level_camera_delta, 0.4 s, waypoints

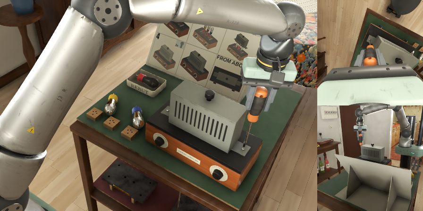R 260 525 599, 0 100 0, -100 0 9, 31. Camera 794, 2 67 75, 100 -3 0

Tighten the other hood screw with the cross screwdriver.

R500503501500396500490
